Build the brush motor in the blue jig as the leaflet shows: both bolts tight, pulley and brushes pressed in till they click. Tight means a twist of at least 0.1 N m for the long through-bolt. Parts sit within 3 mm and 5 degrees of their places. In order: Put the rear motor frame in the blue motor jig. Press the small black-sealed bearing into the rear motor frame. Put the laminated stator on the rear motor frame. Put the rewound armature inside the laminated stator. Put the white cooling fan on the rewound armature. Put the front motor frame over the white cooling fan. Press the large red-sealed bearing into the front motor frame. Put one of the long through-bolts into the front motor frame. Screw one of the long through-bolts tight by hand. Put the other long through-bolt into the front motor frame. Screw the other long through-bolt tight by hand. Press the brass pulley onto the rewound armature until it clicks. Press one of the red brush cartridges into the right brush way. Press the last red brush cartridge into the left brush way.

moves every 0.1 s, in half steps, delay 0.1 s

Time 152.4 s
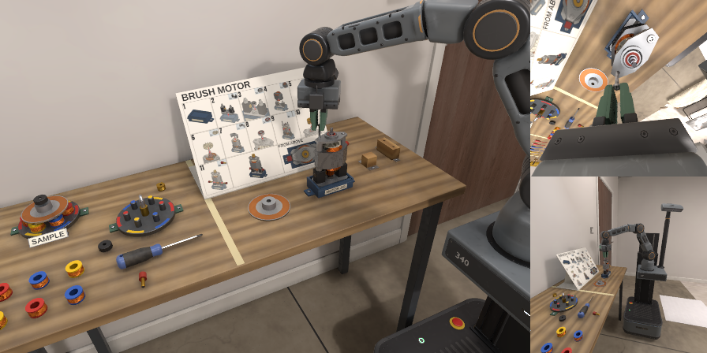C533 R527606466499600500597500474009e598540423

R500532500
R500522500
hold
hold
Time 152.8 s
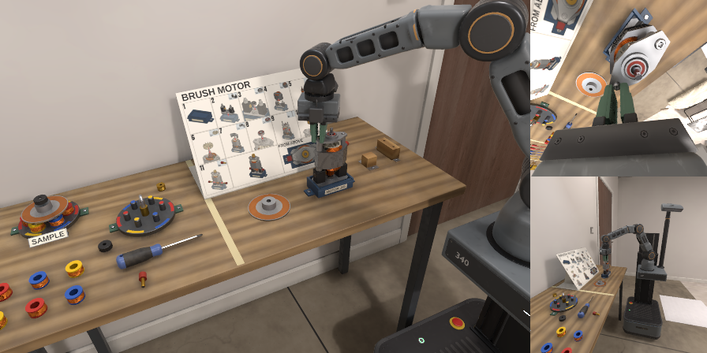C533 R527614466499600500597500474010e597541424

hold
R493502505502548499500
R490502506501598497500
R489504511501622497500
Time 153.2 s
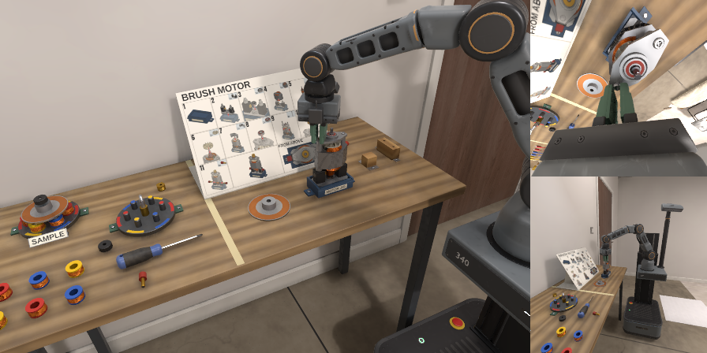C533 R527614466499600500593501462009e597541424

R490502513502624499500
R493502514502624499500
R495502515502622499500
R498502516503622501500
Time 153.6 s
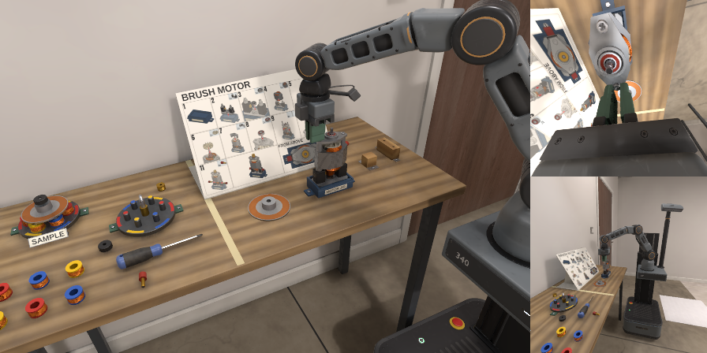C533 R525614468500600500530500404009e595543426

R500502515503614501510
R500502511502574499504
R500502506502530499500
hold
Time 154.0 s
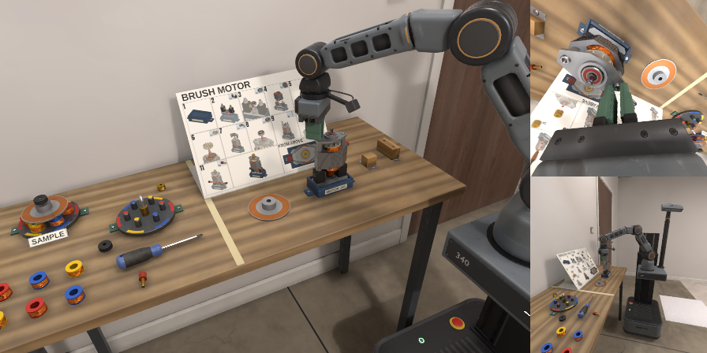C533 R525614470500600499457499410009e594544427

R500500500500492500500
R498500494500450500500
R498502490498406501500
R501502487498384501500
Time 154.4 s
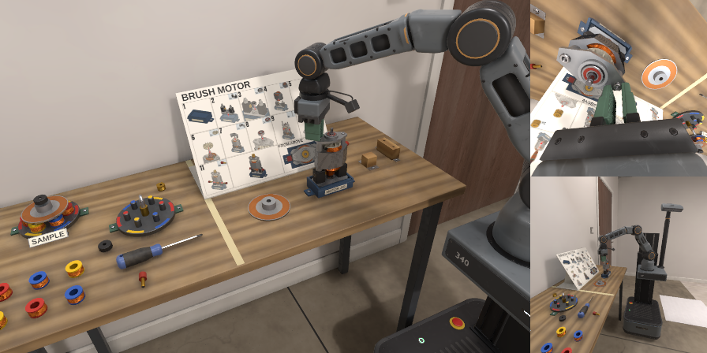C533 R525614470500600500468500405013e594544427

R503502486498380501500
R505500487498378501500
R506500489498378501500
R510500492499378503500
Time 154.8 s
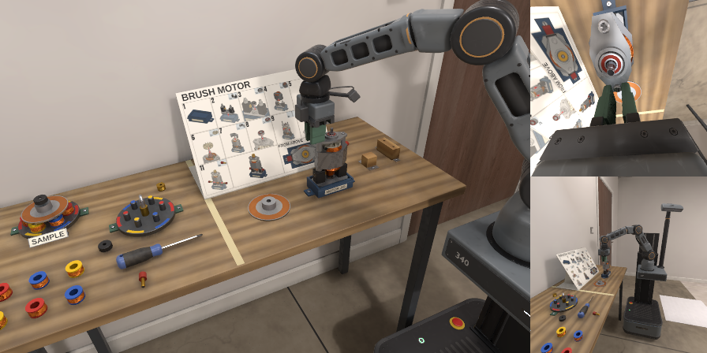C533 R525615467500600500552500414013e595543425

R510502494498386501487
R507502497500426500500
R501500497500472500500
hold
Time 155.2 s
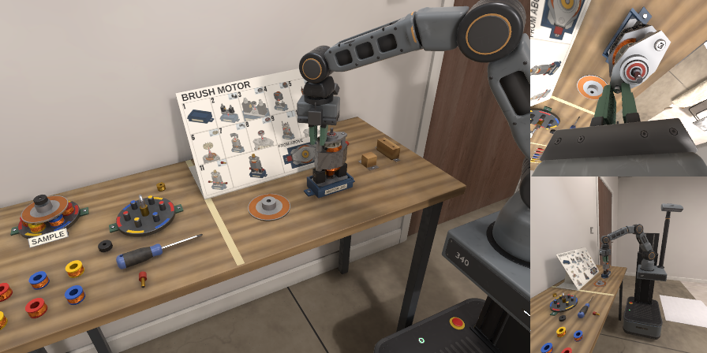C533 R527615466500600500596500473013e596541424

R500500500
hold
R498500501500508500500
R493500505500550500500
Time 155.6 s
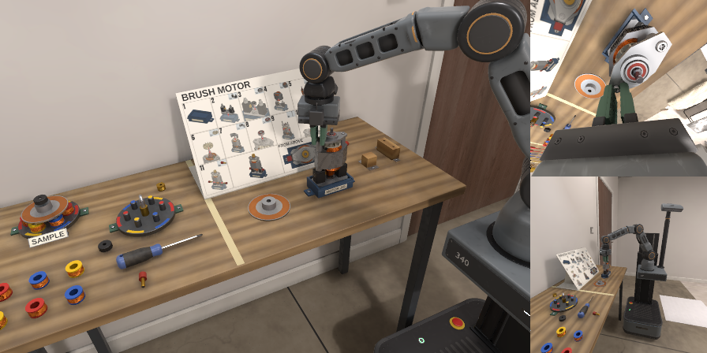C533 R527615466500600500597500474009e597541424

R490500506502594499500
R489500509502618499500
R490500513502622499500
R493500514502624499500
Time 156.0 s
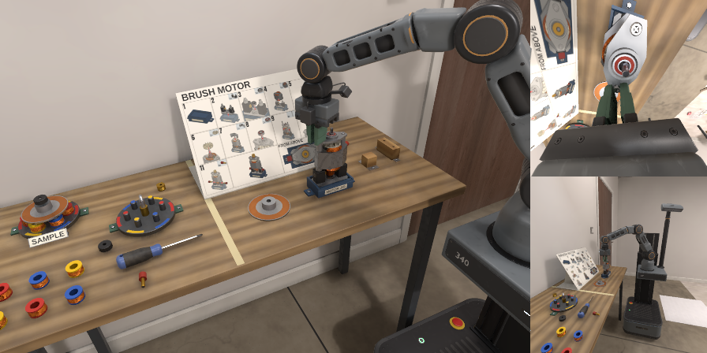C533 R526615467500600500568500427009e595542425

R495500515502624499500
R498500516504622498500
R500500515504614498510
R500500511503574501504
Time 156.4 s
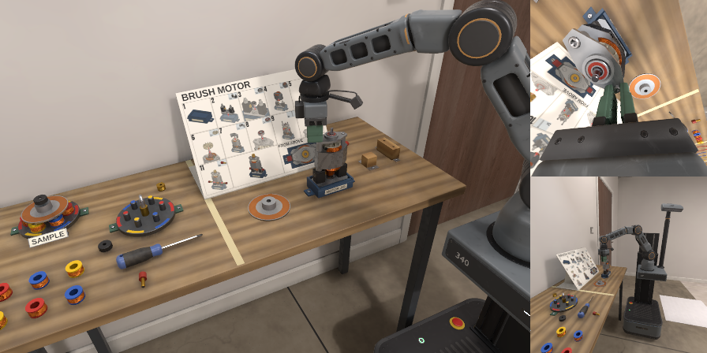C533 R525615469500600499486499401009e594544427

R500500504501520502500
R497498497500456500500
R496496491500406500500
R499498487498384501500
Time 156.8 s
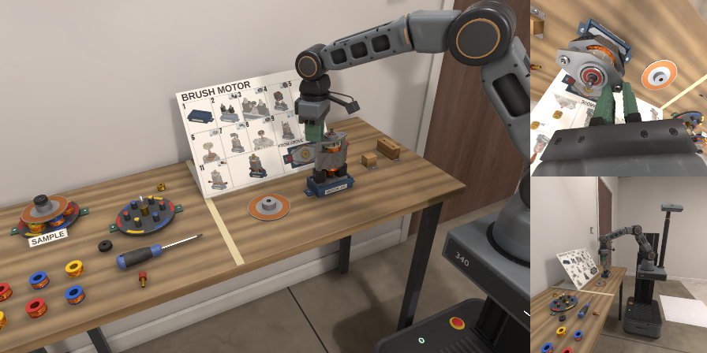C533 R525615470500600500468500405017e594544427

R503500486498380501500
R504500488498378501500
R508500488499378503500
R511500491499378503500
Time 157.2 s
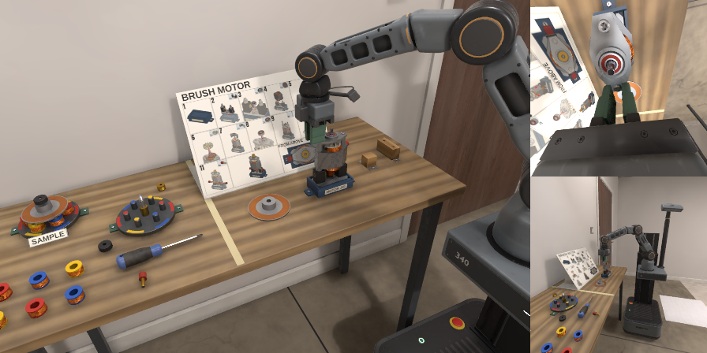C533 R525615467500600500551500414013e595543425

R510502494498386501487
R507502495500428500500
R502500499500472500500
hold
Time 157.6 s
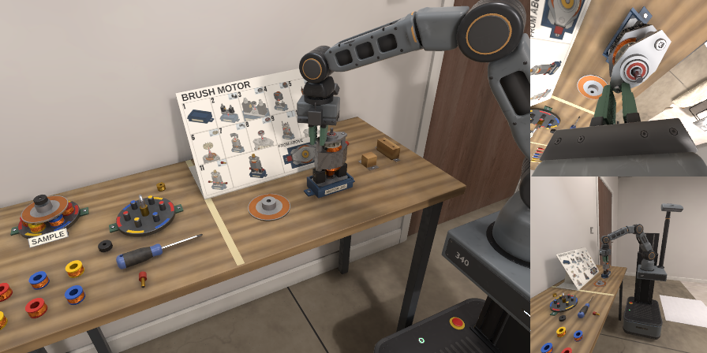C533 R527615466500600500596500472013e597541424

hold
hold
R498500501500508500500
R494500502500550500500
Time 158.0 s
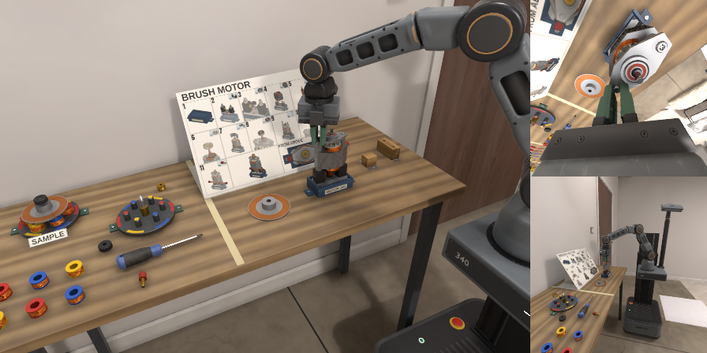C533 R527615466500600500597500474009e597541424

R490500506502596499500
R489500509502618499500
R489500511502620499500
R493500514502620499500
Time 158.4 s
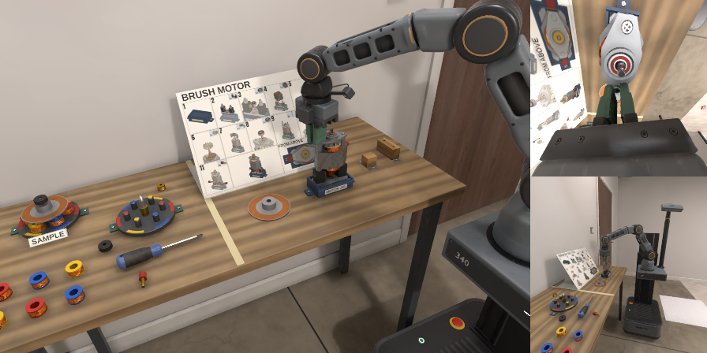C533 R526615467500600500559500419009e595542425

R495500515502622499500
R498500516502624499500
R500500515502614499510
R500500511502574499504
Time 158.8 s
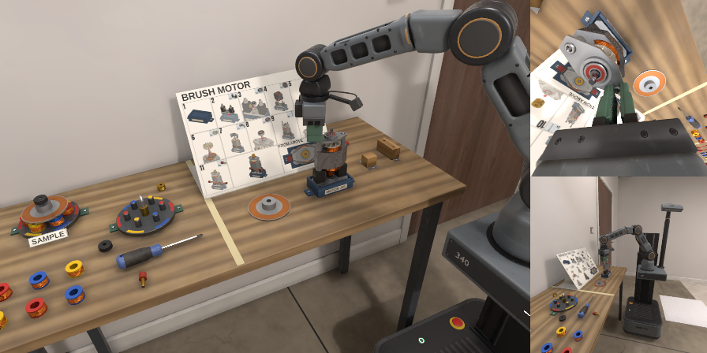C533 R525615470500600500475500403009e594543426

R500500504500520500500
R497498497500456500500
R496496491500406500500
R498498486500382500500
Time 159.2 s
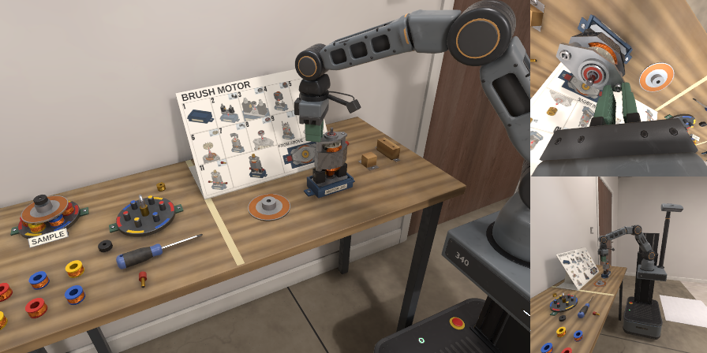C533 R525615470500600500477500403013e594544427

R503500486498378501500
R505500487498378501500
R508500488498378501500
R511500491498378501500
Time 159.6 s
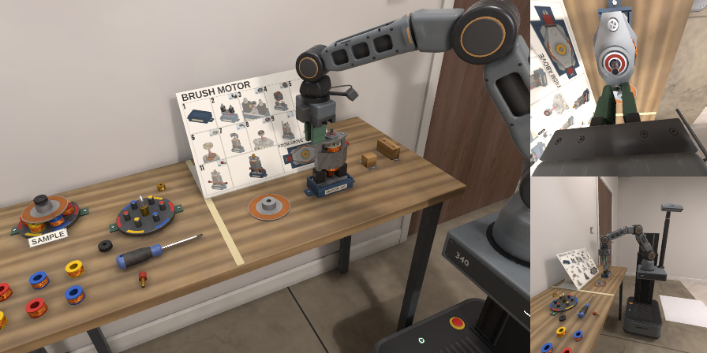C533 R526615467500600500561500421013e595543425

R510502494498386501486
R507502497500428500500
R504500498500472500500
hold
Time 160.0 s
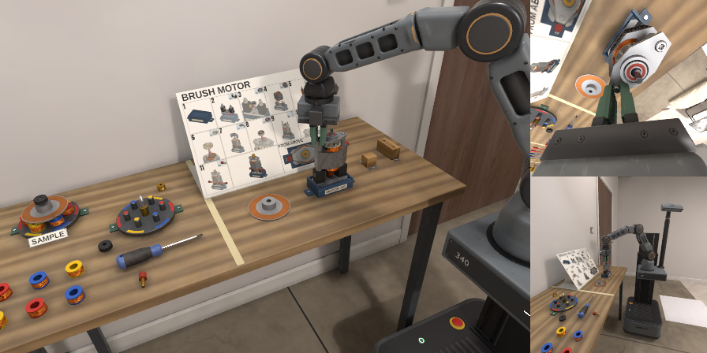C533 R528615466500600500597500474010e596541424

R498500501500510500500
R493500503500550500500
R489500505502594499500
R489500509502616499500
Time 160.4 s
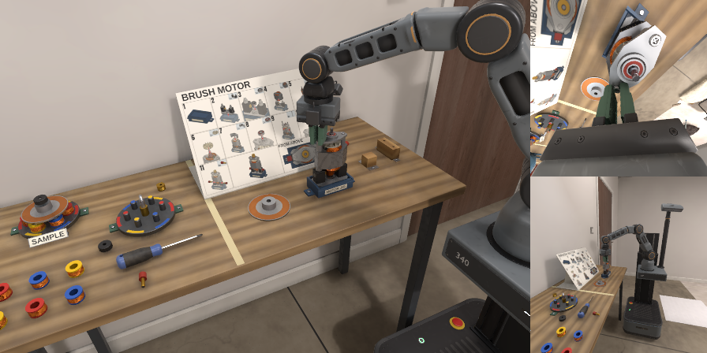C533 R527615466500600500588500453009e596542424

R489500511502622499500
R491500515502624499500
R493500516502624499500
R497500514502622499500
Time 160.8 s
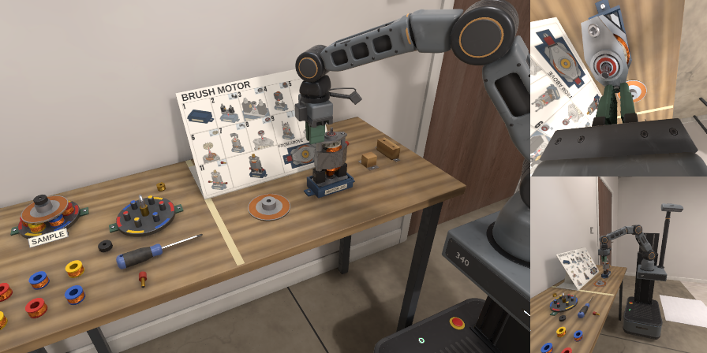C533 R525615468500600500519500402009e594543426

R499500513502616499500
R500500511502574499500
R500500504502528499500
hold
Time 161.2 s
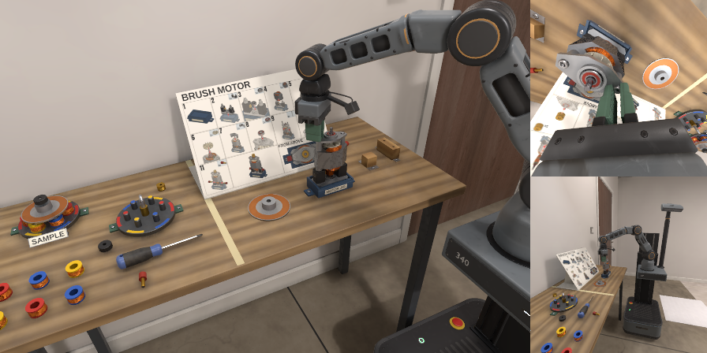C533 R525615471500600499455499411009e594544427

hold
hold
R496500502500500500510
R496500502500500500504
R498500501500492500500
